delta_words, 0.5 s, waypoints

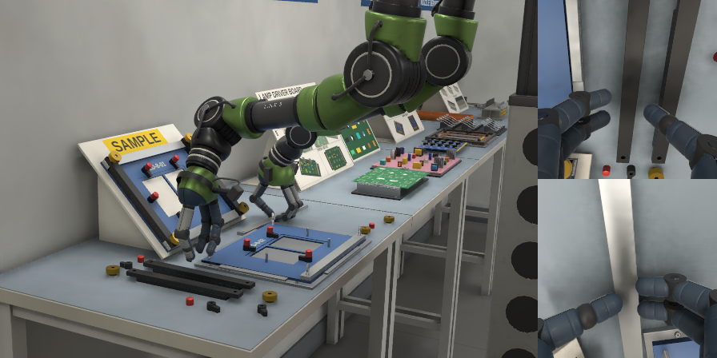R 27 473 1657, 1 100 -1, 86 -1 -51, 11, tips 0 -13 125, 12 15 130, -12 15 130. L -118 416 1254, -1 100 0, -47 -1 -88, 31, tips 0 24 145, 12 -23 146, -12 -23 146. Base. Camera 468, 1 22 98, 100 -3 0

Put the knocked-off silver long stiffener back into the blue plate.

R left 3 up 75 near 10 tipaway 0 close 11t500515491i500485492m500484492 L right 0 open 1t500500500i500500500m500500500 B500500500
